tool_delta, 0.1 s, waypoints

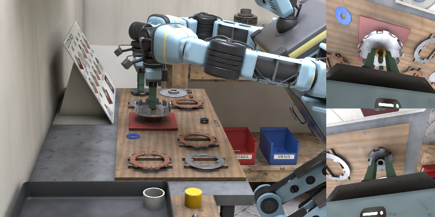R -68 556 1955, 0 100 0, -17 0 99, 23. L -20 516 1630, 0 100 1, -6 -1 100, 29. Base. Camera 1374, 1 31 95, 100 -3 0

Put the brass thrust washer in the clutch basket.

R500500499500500501489 L500500508500500499492 B500500500
